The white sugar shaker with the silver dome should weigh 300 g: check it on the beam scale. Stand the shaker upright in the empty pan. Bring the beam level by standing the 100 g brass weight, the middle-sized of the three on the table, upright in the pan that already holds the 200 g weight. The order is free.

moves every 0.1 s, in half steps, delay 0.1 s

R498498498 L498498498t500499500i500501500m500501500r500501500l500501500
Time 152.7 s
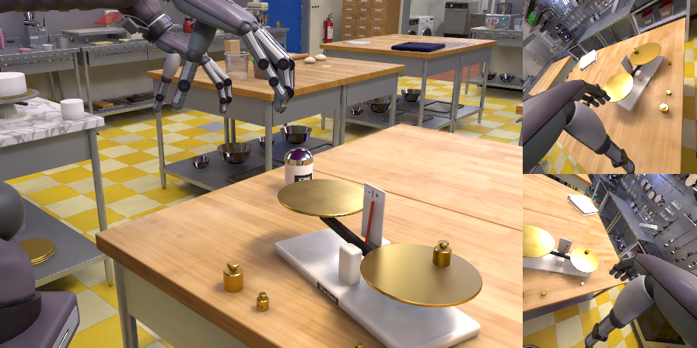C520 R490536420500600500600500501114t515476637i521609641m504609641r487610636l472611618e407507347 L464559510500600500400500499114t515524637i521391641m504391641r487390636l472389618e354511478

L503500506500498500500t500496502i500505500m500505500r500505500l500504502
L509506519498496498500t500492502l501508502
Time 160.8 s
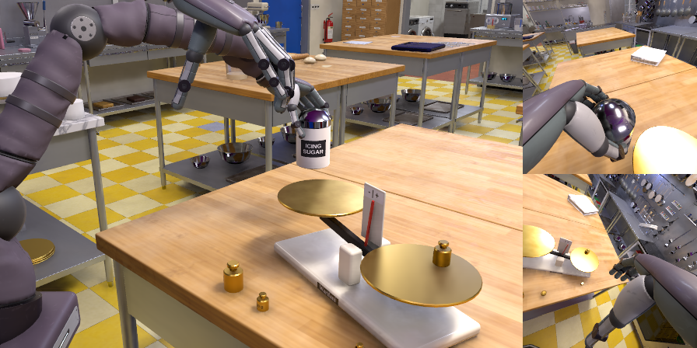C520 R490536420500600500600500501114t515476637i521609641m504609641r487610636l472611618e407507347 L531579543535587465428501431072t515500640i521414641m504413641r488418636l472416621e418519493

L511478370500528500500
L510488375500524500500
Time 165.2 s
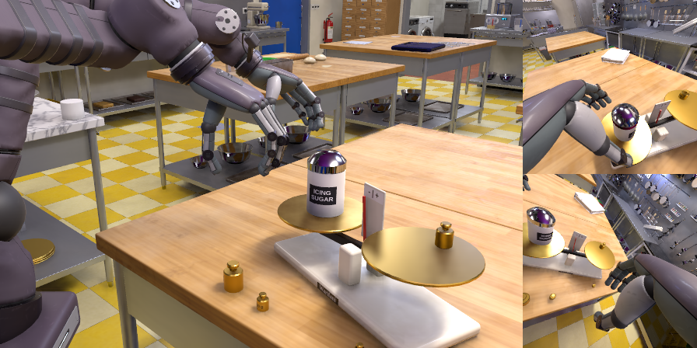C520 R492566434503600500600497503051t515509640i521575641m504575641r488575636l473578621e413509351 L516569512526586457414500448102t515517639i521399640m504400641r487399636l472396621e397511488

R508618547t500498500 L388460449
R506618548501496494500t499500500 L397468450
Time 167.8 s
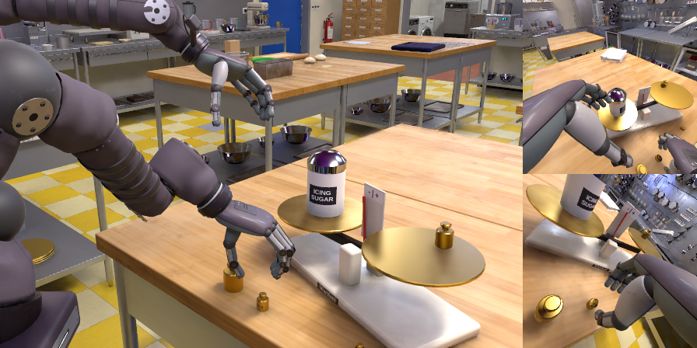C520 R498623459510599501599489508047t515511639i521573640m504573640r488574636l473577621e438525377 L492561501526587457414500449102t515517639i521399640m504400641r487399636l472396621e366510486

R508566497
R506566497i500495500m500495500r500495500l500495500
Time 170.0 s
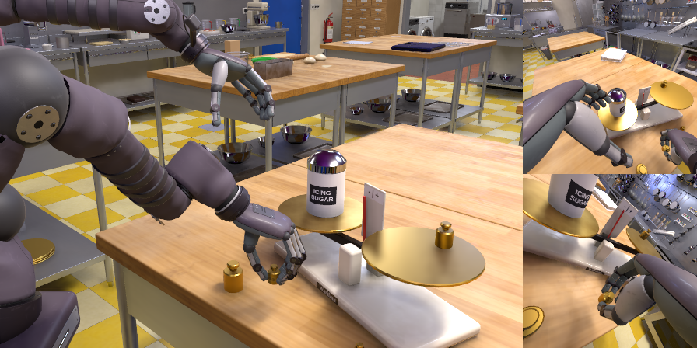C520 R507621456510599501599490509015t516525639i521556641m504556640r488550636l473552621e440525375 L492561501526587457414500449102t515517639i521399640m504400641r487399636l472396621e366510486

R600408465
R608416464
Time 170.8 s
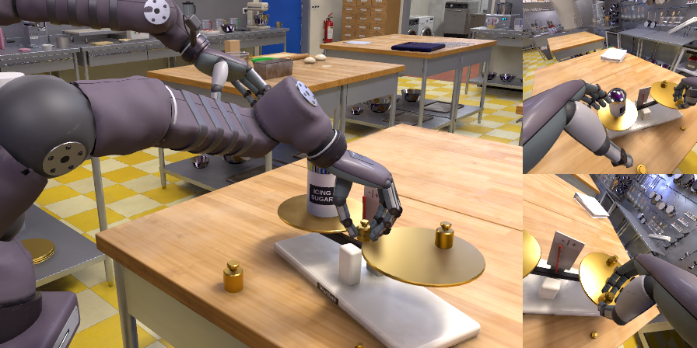C520 R545595445510599501599490510015t515525639i521555641m503555640r488550636l473552621e448533372 L492561501526587457414500449102t515517639i521399640m504400641r487399636l472396621e366510486

R558498484
R533504491
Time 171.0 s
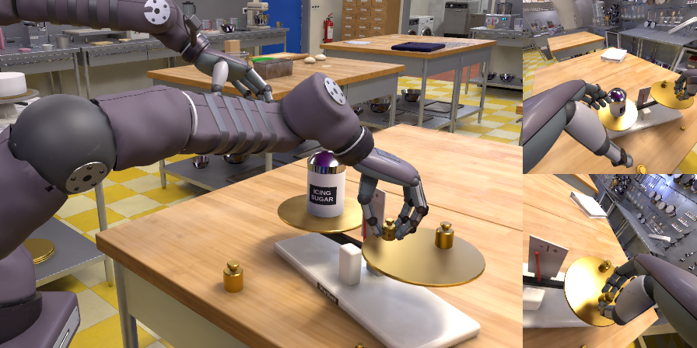C520 R552594443510600501599490510015t515525639i521555641m503555640r488550636l473552621e452538375 L492561501526587457414500449102t515517639i521399640m504400641r487399636l472396621e366510486

R513504494
hold
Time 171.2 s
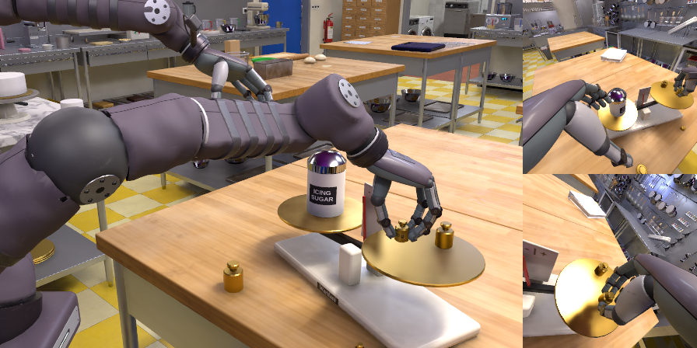C520 R558595442510599501599490510015t515525639i521555641m503555640r488550636l473552621e454541376 L492561501526587457414500449102t515517639i521399640m504400641r487399636l472396621e365510486

hold
hold
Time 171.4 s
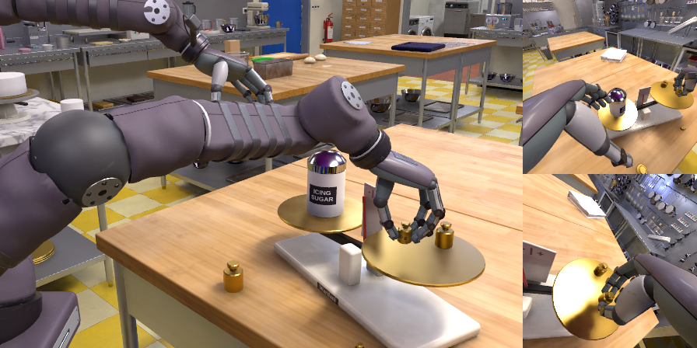C520 R559595441511599501599489510015t515525639i521555641m503555640r488550636l473552621e454542376 L492561501526587457414500449102t515517639i521399640m504400641r487399636l472396621e365510486

hold
R498504498
R497514496
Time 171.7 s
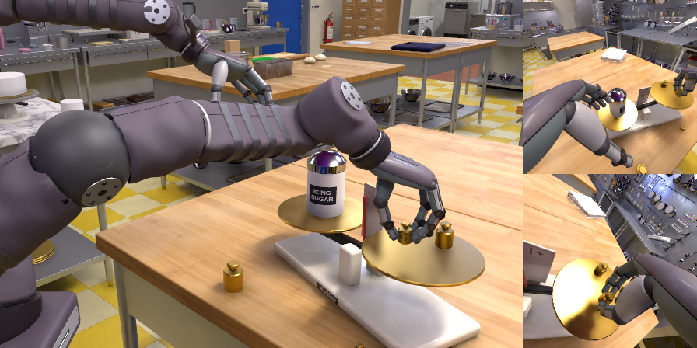C520 R559595441511599501599489510015t515525639i521555641m503555640r488550636l473552621e454542376 L492561501526587457414500449102t515517639i521399640m504400641r487399636l472396621e365510486

R497526496
R497534496502500502500
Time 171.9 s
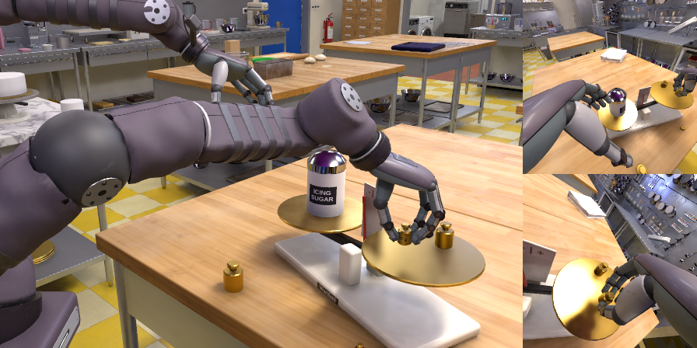C520 R559596441511599501599489510015t515525639i521555641m503555640r488550636l473552621e454542376 L492561501526587457414500449102t515517639i521399640m504400641r487399636l472396621e366510486

R497536496
R499534494
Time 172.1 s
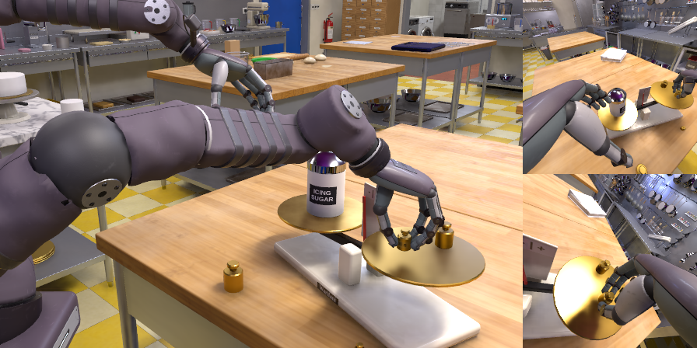C520 R558599441510599501599489510015t515525639i521555641m503555640r488550636l473552621e454542376 L492561501526587457414500449102t515517639i521399640m504400641r487399636l472396621e366510486

R499528496
R497524496t500509498i499494498m501497499
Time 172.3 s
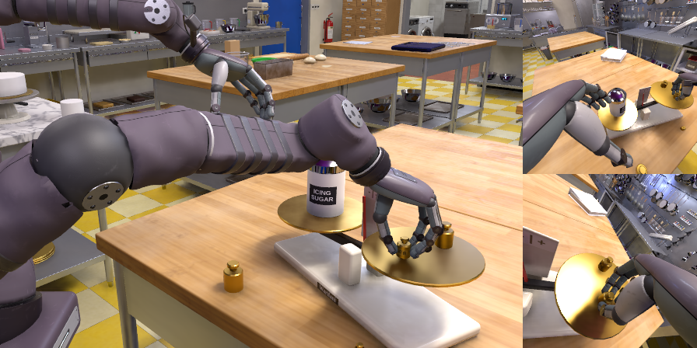C520 R559602441510599502599490510015t515525639i521555641m503555640r488550636l473552621e455542375 L492561501526587457414500449102t515517639i521399640m504400641r487399636l472396621e366510486

R498518498t500503500i500498500m500499500
R498510498t500499500i500501500m500501500r500501500l500501500
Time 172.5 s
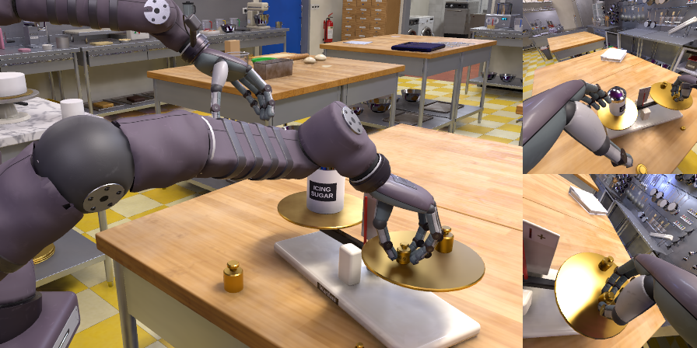C520 R559605441510599502599490509015t515525639i521555641m504555640r488550636l473552621e455543375 L492561501526587457414500449102t515517639i521399640m504400641r487399636l472396621e366510486

Rt500497500i500503500m500503500r500504500l500504500
Rt500495500i500505500m500505500r500506500l500506500
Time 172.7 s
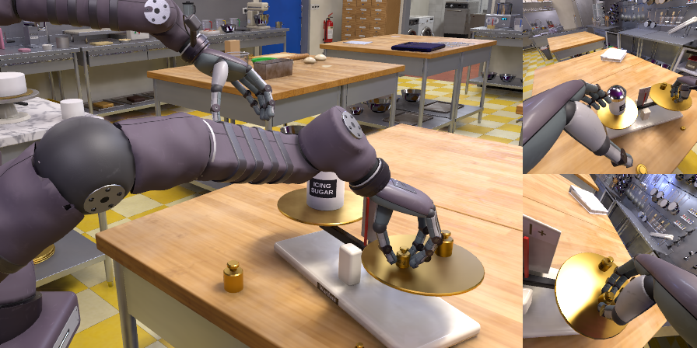C520 R559606441510599502599490510017t515524640i521556641m503556641r488550636l473553621e455543375 L492561501526587457414500449102t515517639i521399640m504400641r487399636l472396621e366510486

R497498496t500487499i500515499m500515499r500519500l500520500
Rt500491500i500512500m500512500
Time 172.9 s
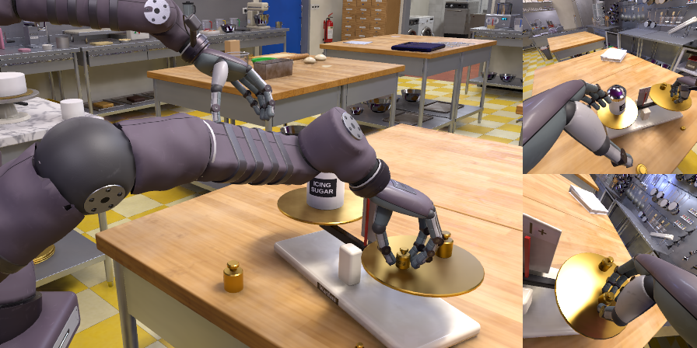C520 R559606441510599502599490510022t515522640i521559641m504559641r488554636l473556621e455543375 L492561501526587457414500449102t515517639i521399640m504400641r487399636l472396621e366510486

Rt500495500i500507500
R498496498i500501500r500504500
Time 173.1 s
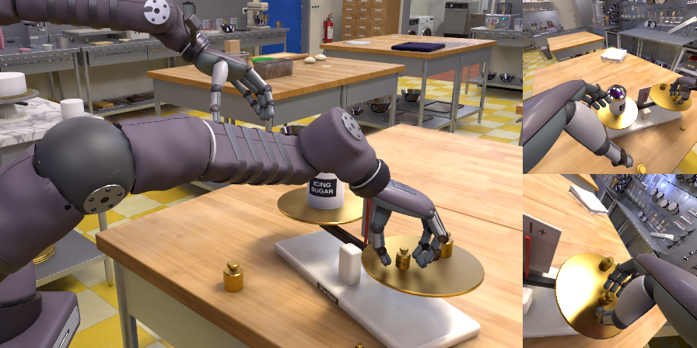C520 R559606441510599502599490510041t515513639i521570641m504569640r487567636l473571621e455543375 L492561501526587457414500449102t515517639i521399640m504400641r487399636l472396621e366510486

R498484498t500501500
R495468497t500495500i500505500m500505500r500506500l500505500
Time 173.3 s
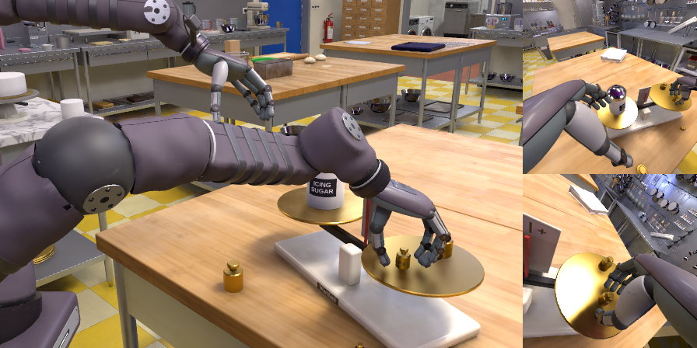C520 R559606441510599502599490510043t515513640i521571641m504571641r488570636l473574621e455543375 L492561501526587457414500449102t515517639i521399640m504400641r487399636l472396621e366510486

R490446491t500483500i500517500m500517500r500514500l500517500e492486489
R479428483t500482500i500518500m500518500r500515500l500517500e485474480
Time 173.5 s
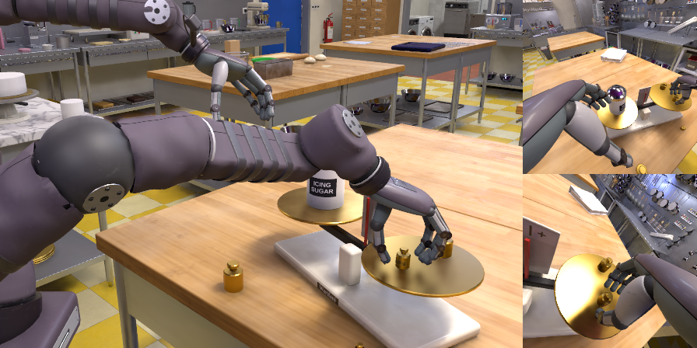C520 R559605441510599502599490509043t515513640i521571641m504571641r487571636l473574621e455543375 L492561501526587457414500449102t515517639i521399640m504400641r487399636l472396621e366510486

R460416466r500513500e469450460
R439412451e452432443
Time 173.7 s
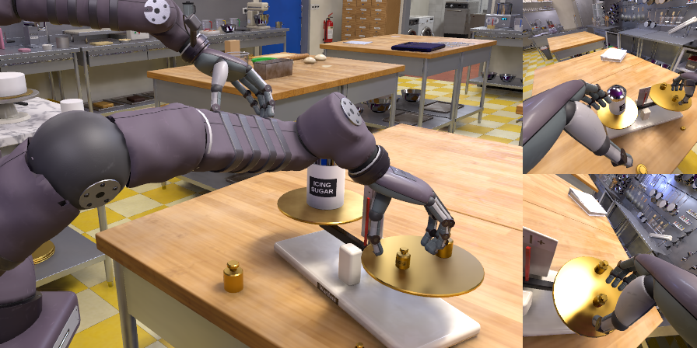C520 R558601440510599502599490510066t515502640i521582641m504582641r487581636l473586621e454541374 L492561501526587457414500449102t515517639i521399640m504400641r487399636l472396621e366510486

R423416440l500501500e440420429
R414424433e431422424
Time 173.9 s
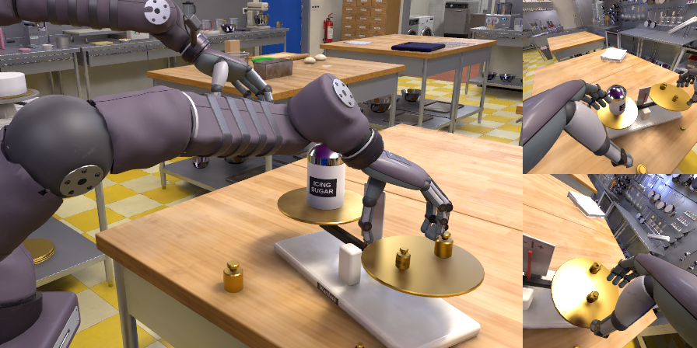C520 R555593438510599502599490510080t515495640i521589641m504589641r487589636l473592621e450535369 L492561501526587457414500449102t515517639i521399640m504400641r487399636l472396621e366511486

R408432430e423426425
R404440431e417434428
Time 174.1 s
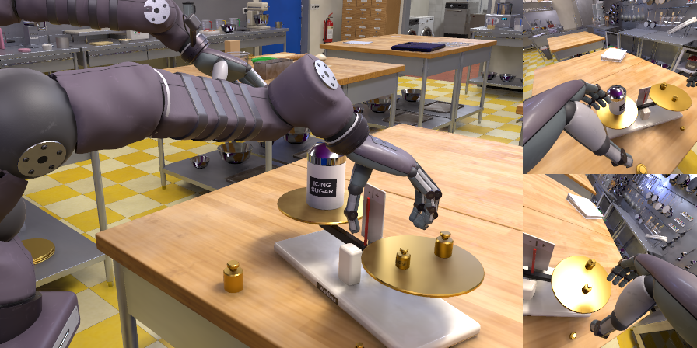C520 R548586432511599502599489510080t515494640i521590641m504590641r487590636l473592621e444528362 L492561501526587457414500449102t515517639i521399640m504400641r487399636l472396621e366510486

R406450434
R411460440
